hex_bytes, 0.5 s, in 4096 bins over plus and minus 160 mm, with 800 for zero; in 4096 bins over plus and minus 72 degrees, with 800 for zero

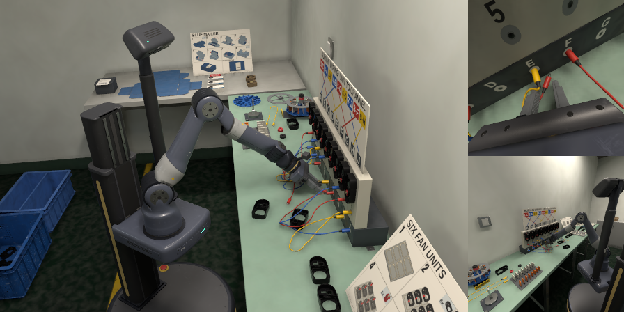R 269 934 1365, 73 67 -16, -21 0 -98, 28. Base. Camera 956, -3 49 87, 100 6 0

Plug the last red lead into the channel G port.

7F4803875800800800BCF800800800
